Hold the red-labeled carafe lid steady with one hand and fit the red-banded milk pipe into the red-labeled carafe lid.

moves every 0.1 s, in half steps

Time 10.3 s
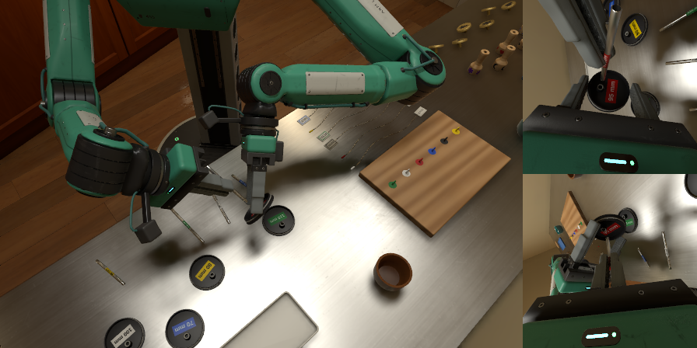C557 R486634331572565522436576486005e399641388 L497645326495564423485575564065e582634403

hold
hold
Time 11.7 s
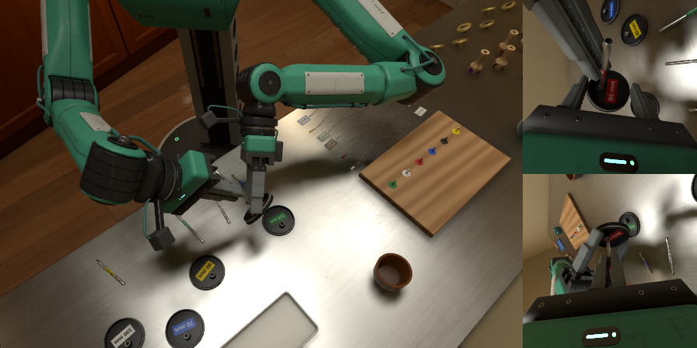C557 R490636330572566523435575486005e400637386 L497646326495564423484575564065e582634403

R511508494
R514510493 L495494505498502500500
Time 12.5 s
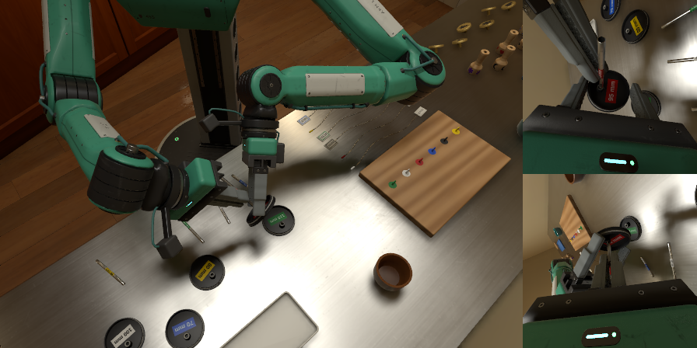C557 R492637328572565523436576487005e401636385 L498646326496564423485575564065e582634403

R486490509508514490500
R485490511515518487500
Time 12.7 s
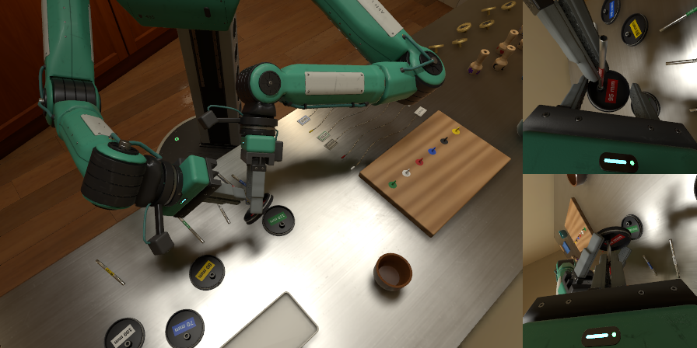C557 R491636329575562521438578493005e399640387 L497645326495564423485576564065e582634403

R490492510522520484500
R494496507524522485500
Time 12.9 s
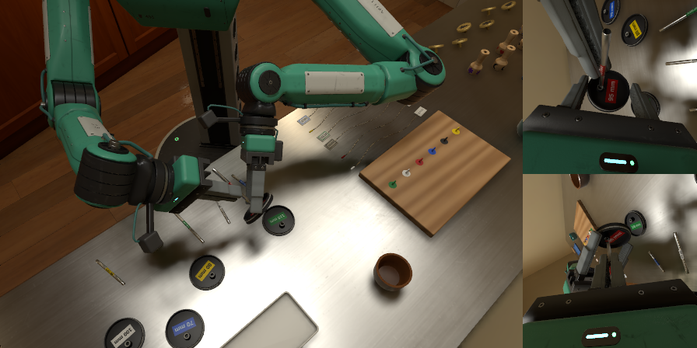C557 R490635330580556520442582504005e398644389 L497645327495564423485576564065e582634403

R495500505524520485500
R497500503524518483500
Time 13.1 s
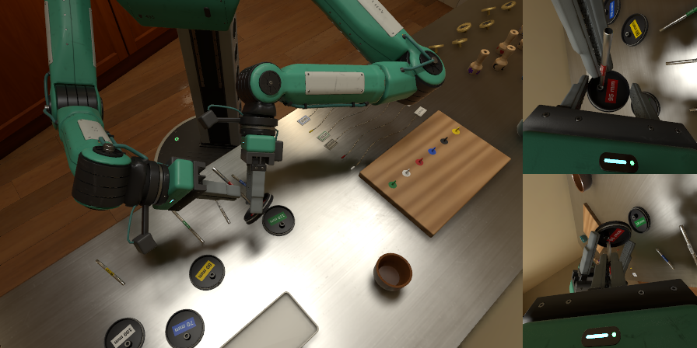C557 R490636330585550519447584516005e397648391 L497645326495564423485576564065e582634403

R500498502524518483500 L498498502
R500500502524518485500
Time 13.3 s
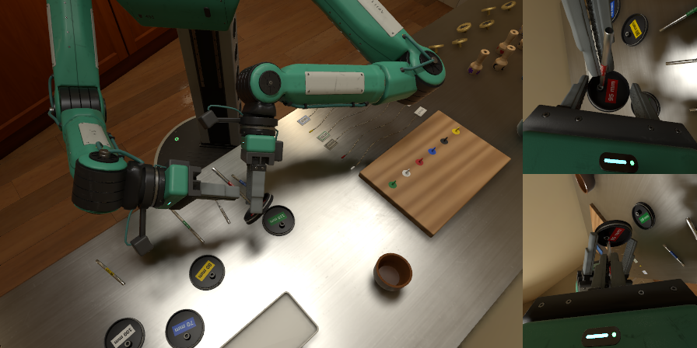C557 R490636330589542517454585527005e397652394 L497645326495564423485576564065e582634403

R500500502519516488500
R500502502514510491500
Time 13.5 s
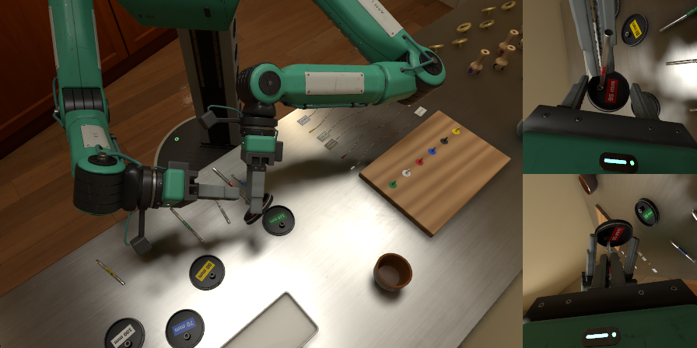C557 R490636330592537514460584537005e398655396 L497645326495564423485576564065e582634403

R500500502
R500498502502502498500
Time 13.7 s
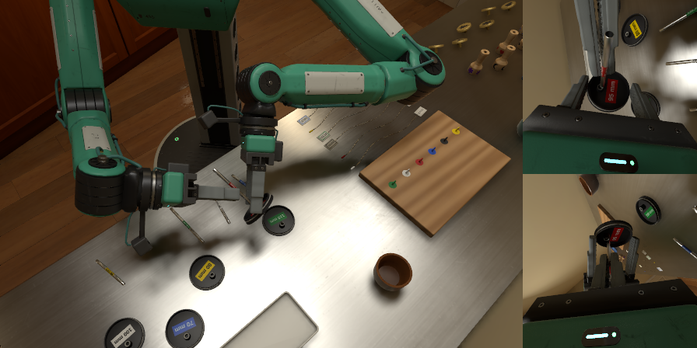C557 R490636330593535514463584540005e398656397 L497645326495564423485576564065e582634403

hold
hold
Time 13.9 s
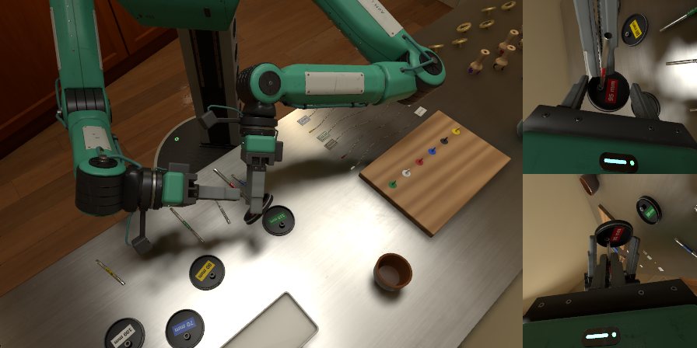C557 R490636330593534514463584541005e398656397 L497645326495564423485576564065e582634403

R500500502498500500500
R504500499
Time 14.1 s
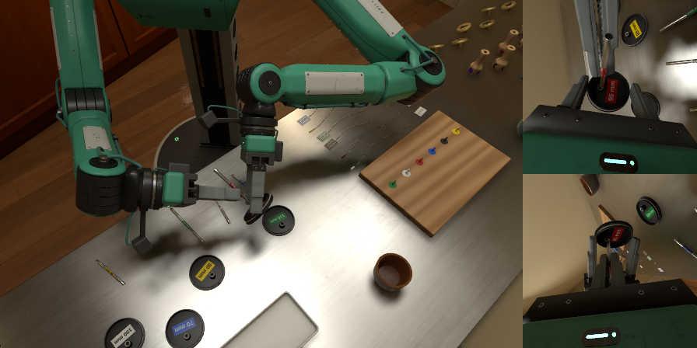C557 R490637329593534513463584540005e398656397 L497645326495564423485576564065e582634403

R504500499498502498500e512500501
R502500500e512502503
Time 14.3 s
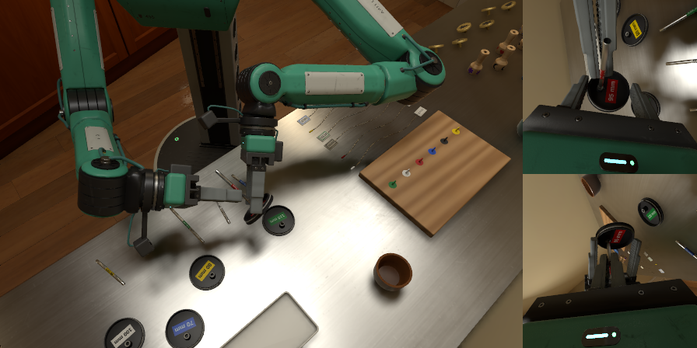C557 R491637329593534513464584540005e399656397 L497645326495564423485576564065e582634403

R502500500
R502500500
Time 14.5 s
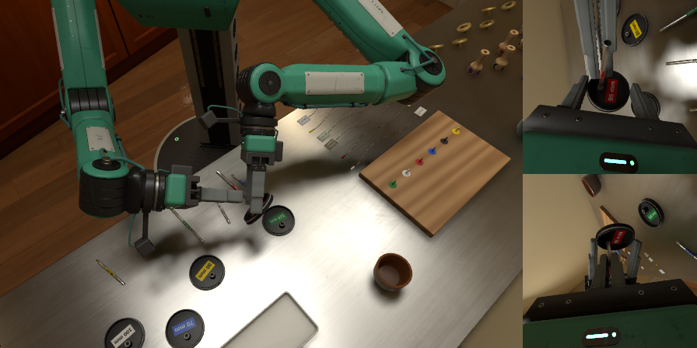C557 R491637329593533513464584540005e400656398 L497645326495564423485576564065e582634403

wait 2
R500498502
hold
R502500502
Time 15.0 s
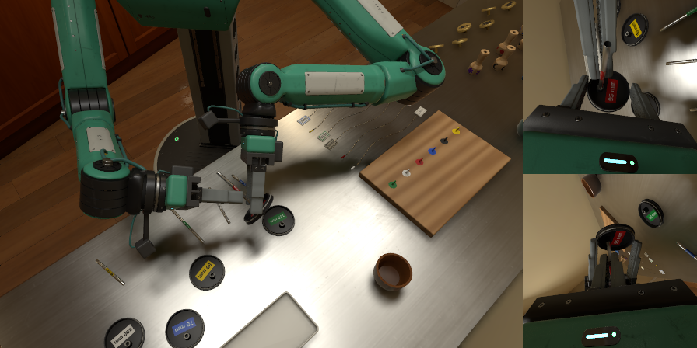C557 R492637329593533513464584540005e400656398 L497645326495564423485576564065e582634403

R509504496
R518510492498502500500
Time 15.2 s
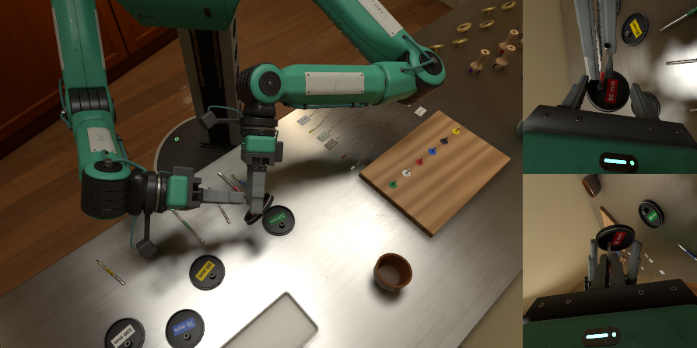C557 R492638328593533513464584540005e400656397 L497646326495564423485576564065e582634403

R519510490
R518512494
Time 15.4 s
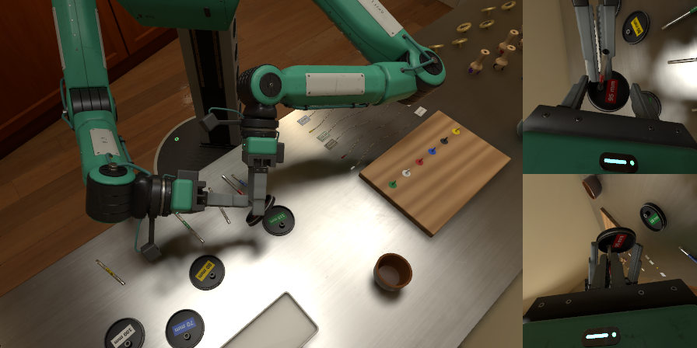C557 R494639327593533512465585540005e401655397 L498646326496564423484575564065e582634403

R515510495
R515510495
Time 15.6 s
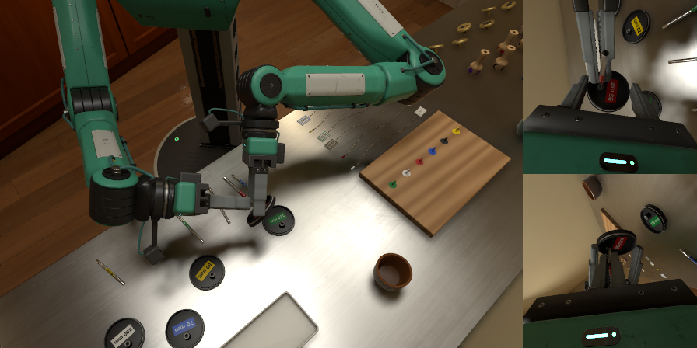C557 R495639326594533513465585540005e402655397 L498646326496564423484575564065e582634403

hold
hold
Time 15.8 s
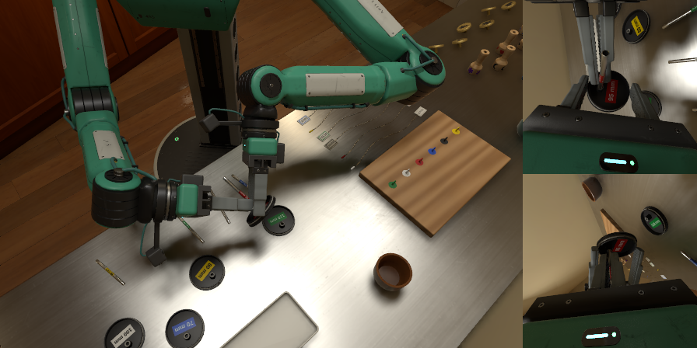C557 R496640326594533513465585540005e403654397 L498646326496564423484575564065e582634403

hold
R499498504
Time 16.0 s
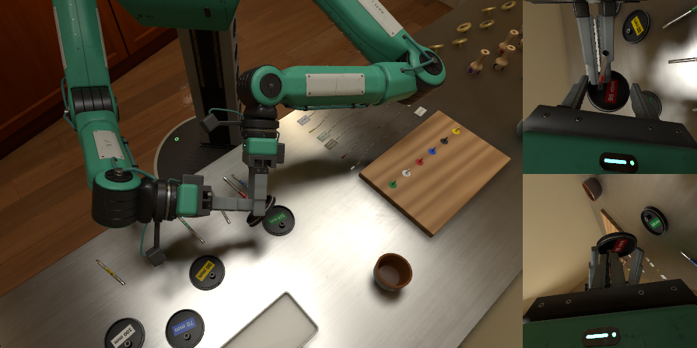C557 R496640326593533513465585540005e403654397 L498646326496564423484575564065e582634403

R490494508500500502500
R490494508
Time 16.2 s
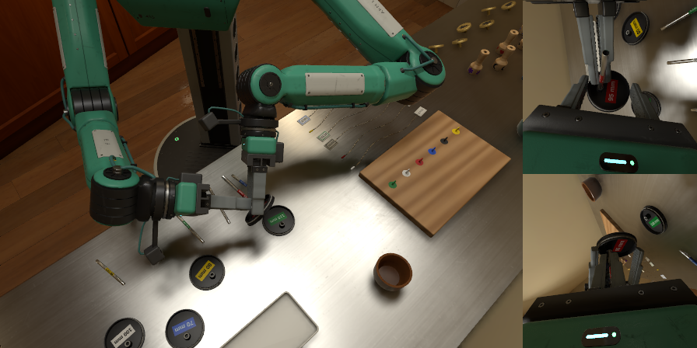C557 R495639327593534512464584540005e402655397 L497646326495564423485576564065e582634403

R492494507
R495496505
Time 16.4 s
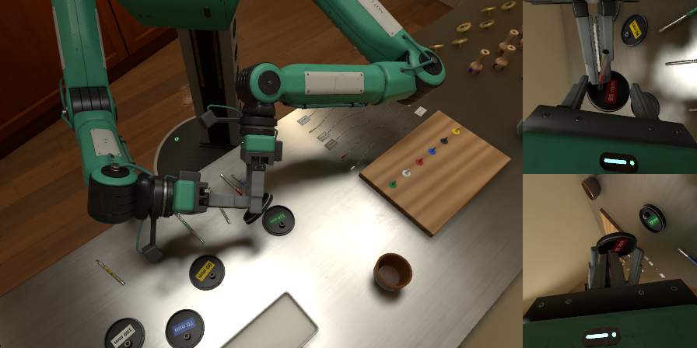C557 R494639327593534512464584540005e401655397 L497645327495564423485576564065e582634403

hold
R495496503
hold
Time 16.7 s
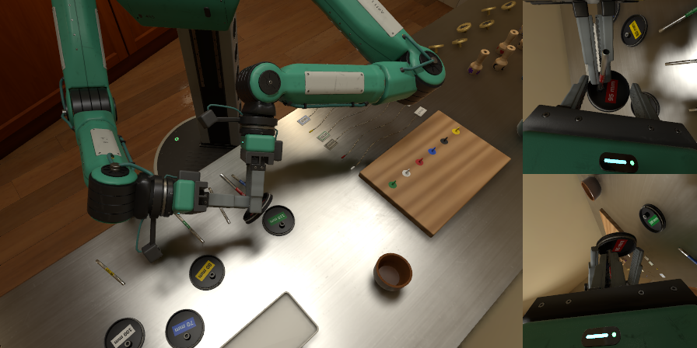C557 R494639327593534512464584540005e401655397 L497645327494564423485576564065e582634403

R495496503500500498510
R495496503500500498505
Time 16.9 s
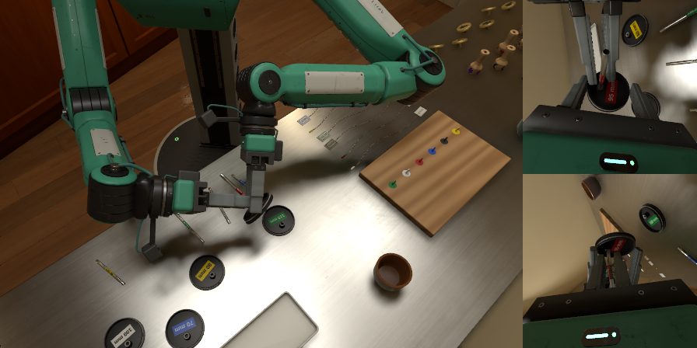C557 R494639327593534512464585540012e401655397 L497645326495564423485576564065e582634403

R493494503500500500500
R482492500
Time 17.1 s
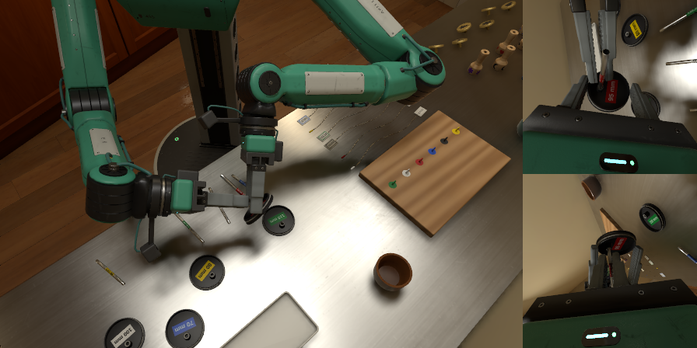C557 R493638327593534512464584540009e401655397 L497645326495564423485576564065e582634403

R466486499 L500498502502498502500
R447478497 L504498499502494509500
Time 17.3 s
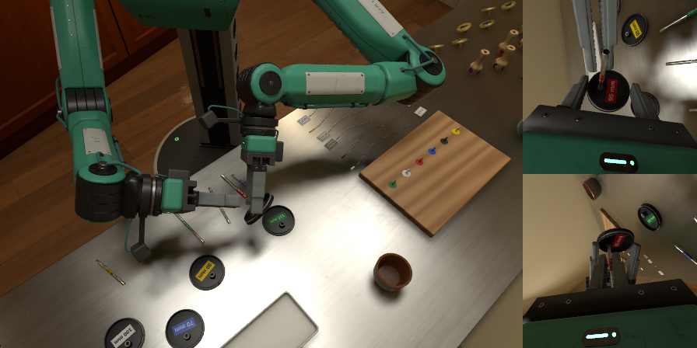C557 R489637327593534512464584540009e399655397 L497645326494564424483575564065e582634403

R435474496 L511498494503490515500
R432470493e471494492 L518500492505486524500
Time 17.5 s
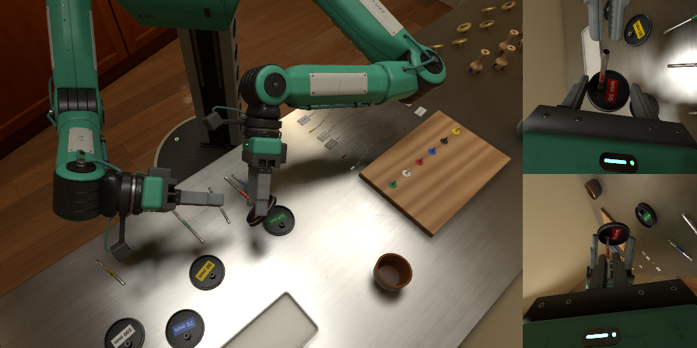C557 R481634326593534512464584540009e394655396 L499645325493565424475572564065e583635404

R434468494 L524502491506482528500e518498520
R436468494 L526502491506482528500
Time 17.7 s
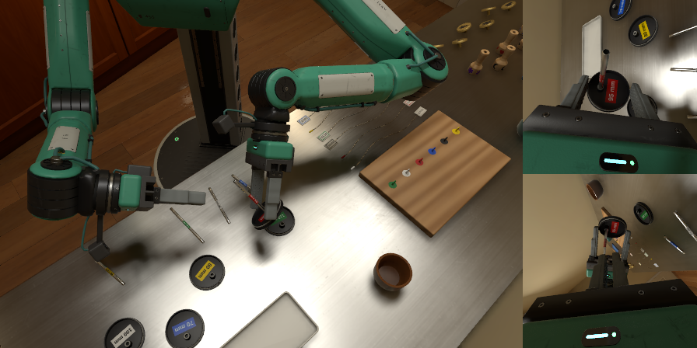C557 R474631325593534512464584540009e391654395 L502646324491566425462567564065e585635406

R436468494 L525500489506482530500
R446474496 L523504489506480530500
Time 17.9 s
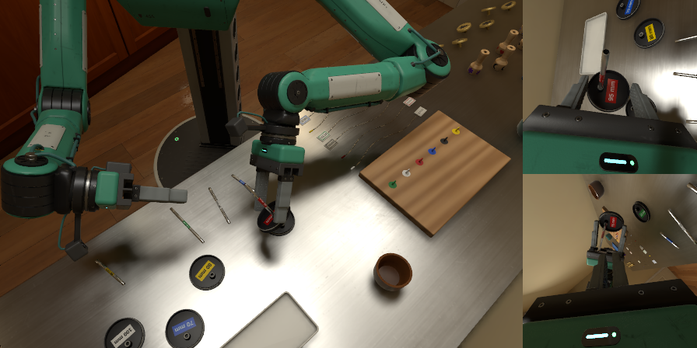C557 R468628324593534512464584540009e387653395 L505646323489566426450561562065e587634409

R460482497 L525504489506480530500
R480490500 L527506490506482528500
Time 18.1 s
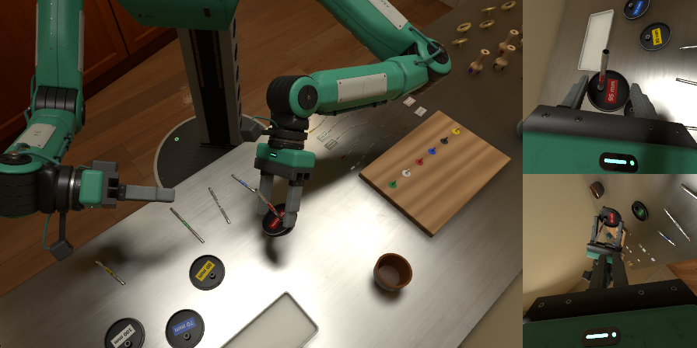C557 R464626323593534512464584540009e385652394 L508647321487567427439553559065e588635411

L527506490506482528500
L527506488506480530500
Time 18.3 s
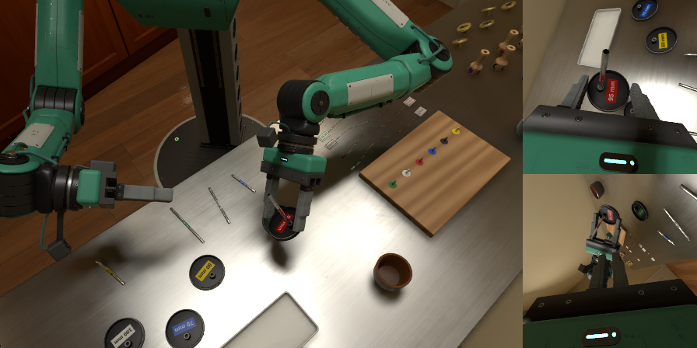C557 R464626323593534512464584540009e384652394 L511648320484567427430544556065e590635414

L525508487506480530500
L527512488506480530500
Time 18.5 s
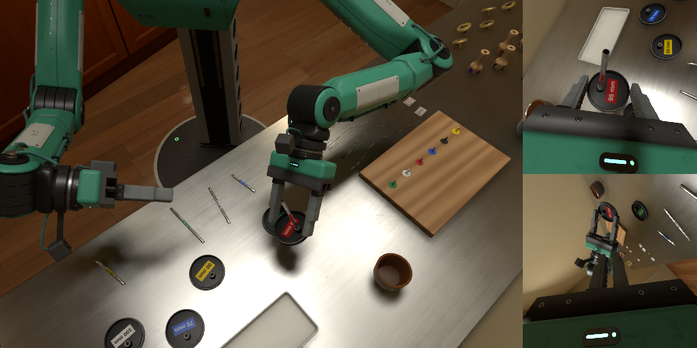C557 R464626323593534512464584540009e384652394 L514650318482567428421534551065e591636416

L527516488506482530500
L529520488506482528500
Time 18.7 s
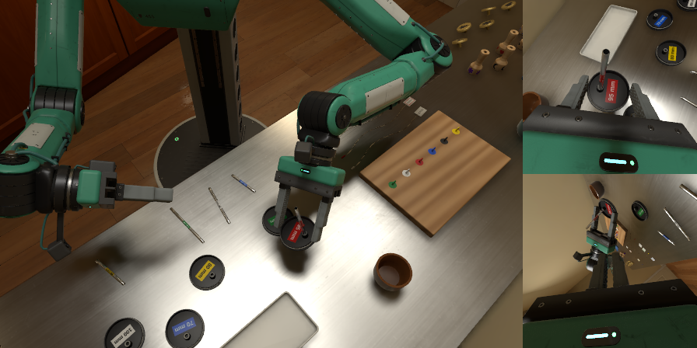C557 R464626323593534512464584540009e384652394 L518652316479566428414524546065e592637419

L532524486506480528500
L532540485506480530500
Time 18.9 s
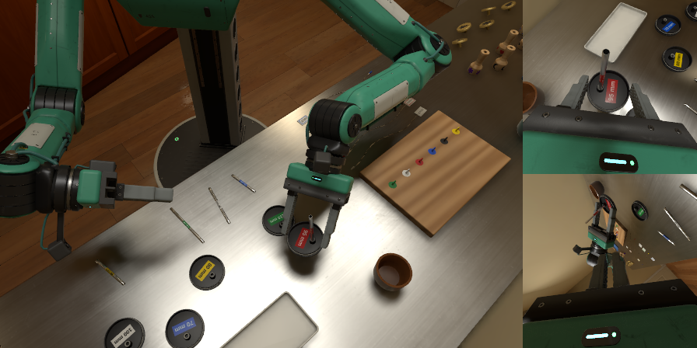C557 R464626323593534512464584540009e384652394 L521655314478565428409513540065e593638422

L532554485504482528500
L525558489502488519500
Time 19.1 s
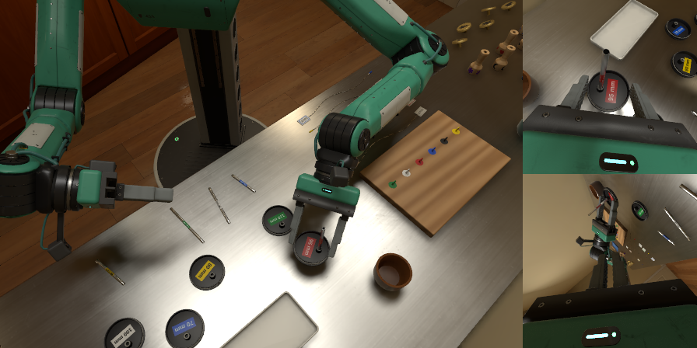C557 R464626323593534512464584540009e384652394 L524660313476565428406505535065e593640425

L513556495502494509500
L506540499
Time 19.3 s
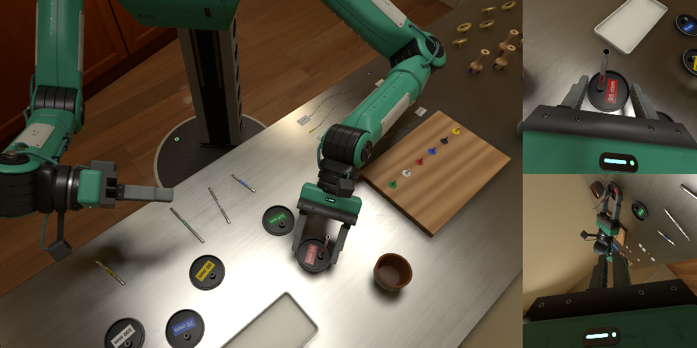C557 R464626323593534512464584540009e384652394 L526668312475564428405500533065e593642427

L502524500
L500510502
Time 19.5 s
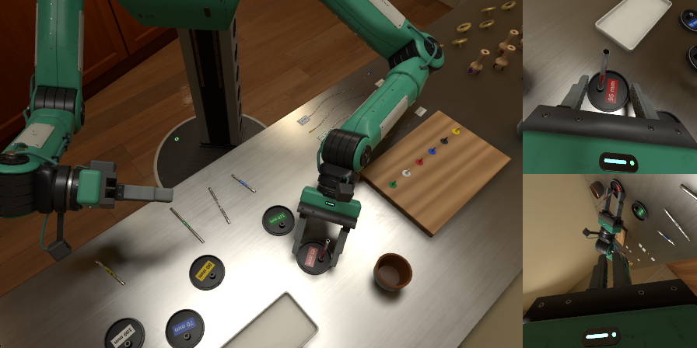C557 R464626323593534512464584540009e384652394 L527670312475564428405500533065e593643428

hold
hold
R498498502500500500521 L498496502500500502513
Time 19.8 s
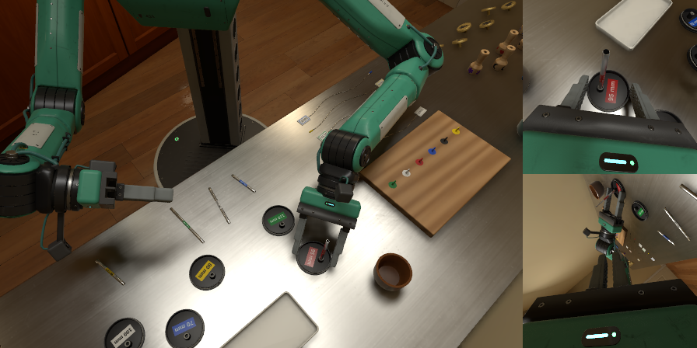C557 R464626323593534512464584540009e384652394 L527670312475564428405501533065e592644428

hold
hold
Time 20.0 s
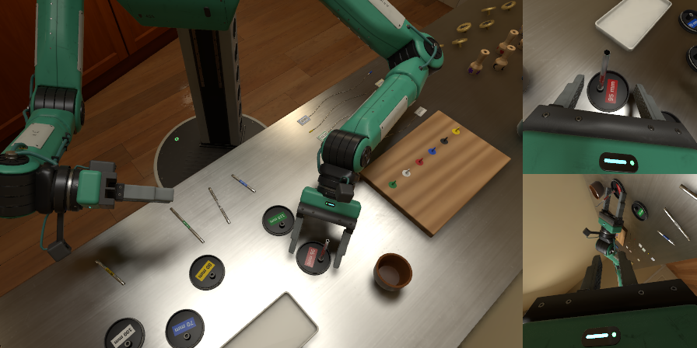C557 R464626323593534512464584540026e384652394 L526670312475564428405500533078e592644428

hold
L502488511
